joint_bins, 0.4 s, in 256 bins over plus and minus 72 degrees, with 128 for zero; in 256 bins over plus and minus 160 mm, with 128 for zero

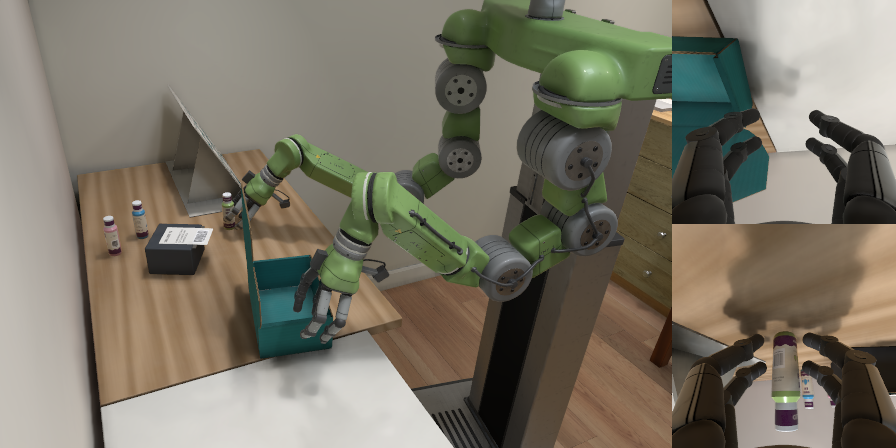R joints 23 -7 39 81 159 88 57, 599 -396 36, 62 -18 -77, 27 96 0, 42, tips 18 -29 147, 18 29 146, -18 30 146, -18 -29 146. L joints 2 -26 77 81 129 138 35, 515 209 150, 41 0 -91, 1 100 0, 54, tips 18 35 147, 18 -35 146, -18 -34 146, -18 35 146. Torso joints 667. Base. Camera 671 935 773, -23 -84 -50, -97 25 2

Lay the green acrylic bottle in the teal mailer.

128 128 128 128 128 128 128 62 128 134 128 128 123 128 128 122 128 128 133 128 128 128 128 128 128 128 128 110 128 128 128 128 128 128 128 128 128 128 128 128 128 128 128 128
